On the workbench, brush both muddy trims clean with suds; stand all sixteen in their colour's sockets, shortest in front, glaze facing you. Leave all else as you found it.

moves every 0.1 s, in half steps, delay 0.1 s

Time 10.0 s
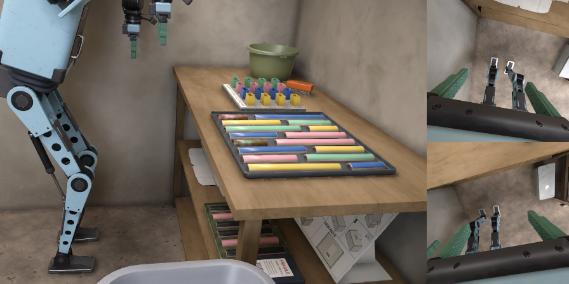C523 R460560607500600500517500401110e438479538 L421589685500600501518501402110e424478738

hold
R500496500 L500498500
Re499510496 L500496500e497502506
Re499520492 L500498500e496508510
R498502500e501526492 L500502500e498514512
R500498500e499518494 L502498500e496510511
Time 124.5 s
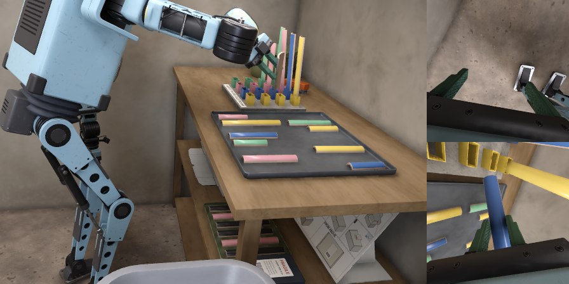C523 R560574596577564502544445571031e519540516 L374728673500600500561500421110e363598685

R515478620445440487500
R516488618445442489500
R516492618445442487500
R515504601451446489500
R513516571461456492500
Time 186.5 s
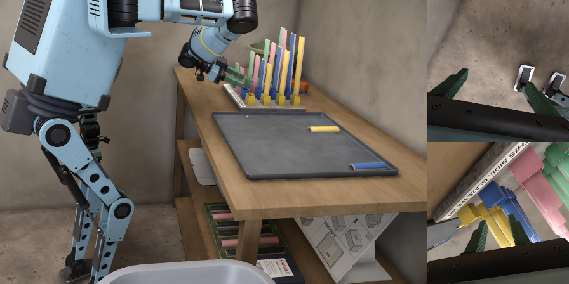C523 R537592616592539502517455587041e525527562 L374728673500600500561500421110e364597685

R562504389553542510500e512506366
R564506390551542512500e500502364
R564508390551542512500e488500362
R563508392553542510500e477496365
R562508394553542510500
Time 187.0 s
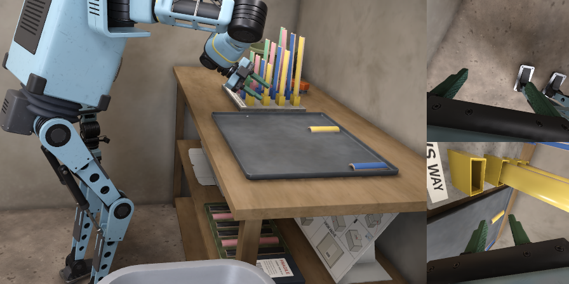C523 R555594585585552489551425541041e524528525 L374728673500600500561500421110e363597685

R564506394553542510500
R562508394553540510500
R564510394553540510500
R564510396553540512500
R563510398551540512500
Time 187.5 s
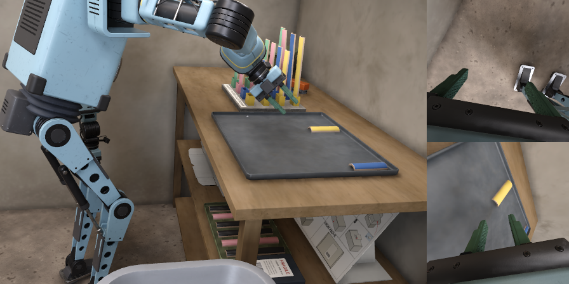C523 R573596556573567488564427478041e509527496 L374728674500600500561500421110e363597685

R565510399551540510500
R565510399551540510500
R564510401551538510500
R564510401549538511500
R561510404547536510500
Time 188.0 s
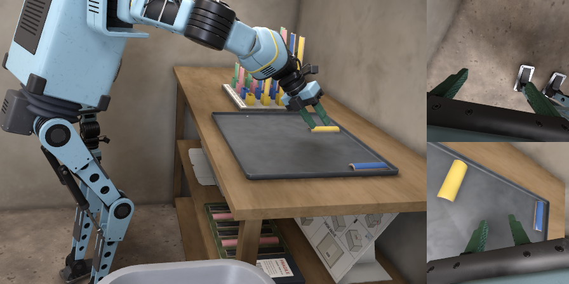C523 R591600528562579498552457426041e500527485 L374728674500600500561500421110e363597685

R556512413543532509500
R551512417537530507500
R544512426534526506500
R539512435530524505500
R533512441524520503500
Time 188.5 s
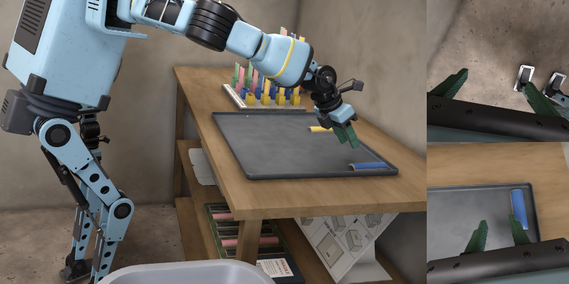C523 R605603506556582510530491405041e503528488 L374728674500600500561500421110e363597685

R523518446516512503500
R515516459508506500500
R508508481
R501502496
hold
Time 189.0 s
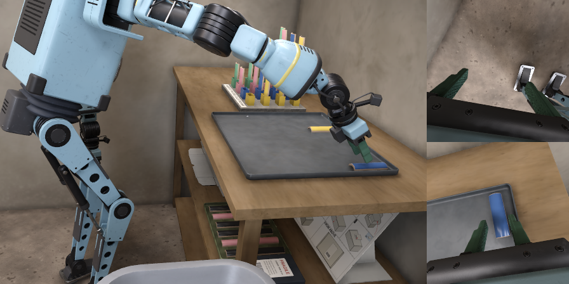C523 R608606498556582513525499403041e506530492 L374728674500600500561500421110e363597685

hold
hold
R503520499502500501500
R503536497501498503500
R503534497
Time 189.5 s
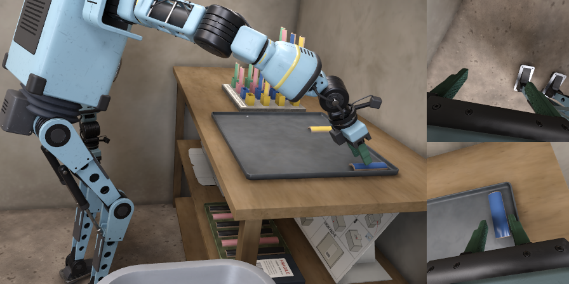C523 R608610497555582514525499403041e508533494 L374728674500600500561500421110e363597685

R503522499
R500512500
hold
hold
R500502500500500500460
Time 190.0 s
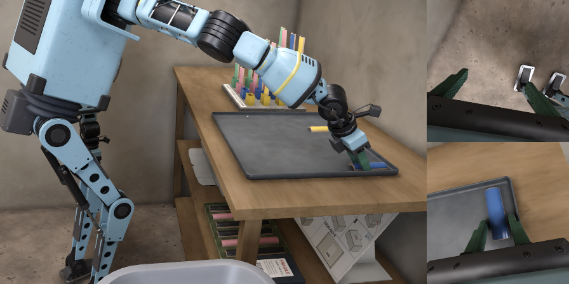C523 R609613497555582514525499403041e509534496 L374728674500600500561500421110e363597685

hold
hold
hold
R496486505498496499500
R493460508490490499500
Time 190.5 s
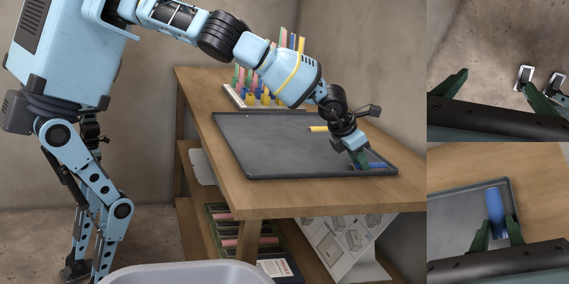C523 R608612498555582514527499404031e508533495 L374728674500600500561500421110e363598685

R486446519482482497500
R472452537474474496500
R466460550470468495500
R458462560466464494500
R450464573463460493500
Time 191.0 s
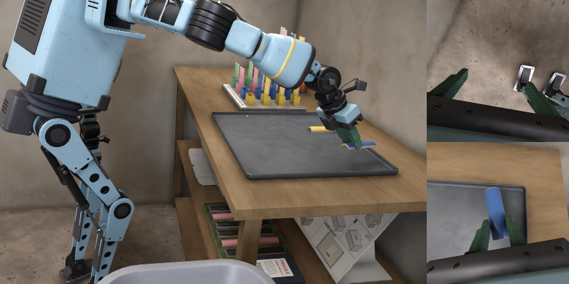C523 R601600508556582508549474417031e499526485 L374728674500600500561500421110e363597685

R447464582457456489500
R442466591454454488500
R439468596453452490500
R438472598452450491500
R438474600450448491500
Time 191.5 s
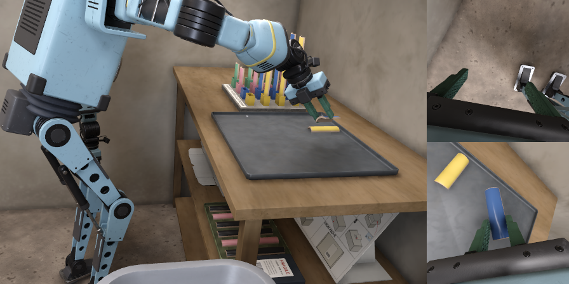C523 R584590533563577500572441463031e495525481 L374728674500600500561500421110e363597685

R439474601451448489500
R439476601451450489500
R441478603450450491500
R441482603450450491500e548500546
R441482603451448489500e551494558 Le500500500
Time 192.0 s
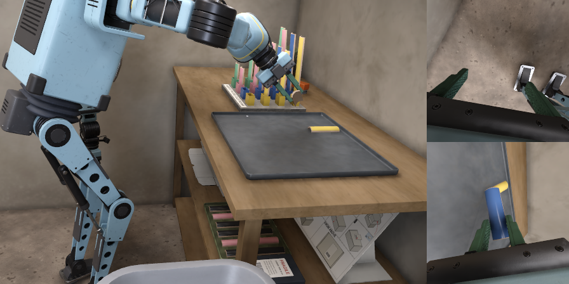C523 R567583561572569498567432530031e504526490 L374728674500600500561500421110e364597685

R443480604451450489500
R440486605452450492500
R441484607453450490500
R443488608453452490500e554492603
R445492611453452490500e549486618
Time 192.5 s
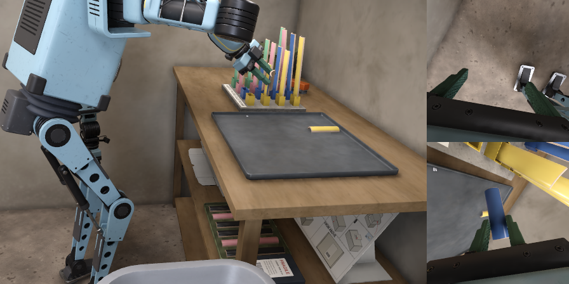C523 R551578590579561505532453583031e520525513 L374728674500600500561500421110e363597685

R447492611455452490500
R451496610454452492500
R457500612454452492500
R468510603461458492500e508484609
R486516579473470494500
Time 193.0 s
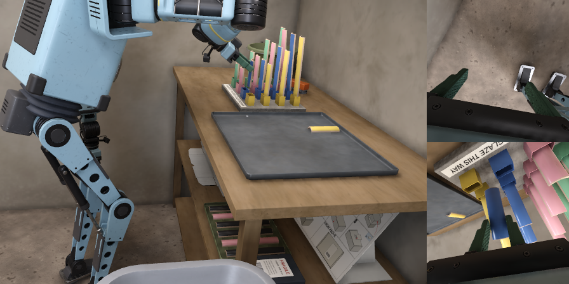C523 R538578620580558515487493599031e527521546 L374728674500600500561500421110e363597686

R500514548484480497500
R500510519
R501502503498498499500
hold
hold
